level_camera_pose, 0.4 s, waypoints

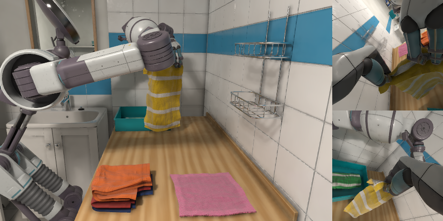R -83 101 1391, 23 97 13, 48 -23 85, 0, tips 21 42 154, 29 62 155, 5 63 154. L 61 103 1408, 20 97 -10, -37 17 91, 2, tips 18 -40 153, 26 -61 154, 6 -64 155. Base. Camera 543, 0 26 96, 100 -1 0
R479525598523597513548477585000t500500500i500500500m500500500 L515526602520597490463517591002t500500500i500500500m500500500 B500500500

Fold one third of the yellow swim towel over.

R480535594521597512549479585000t503531489i499481493m501494497 L516536599520598490462517591000t506471490i503518493m501508496
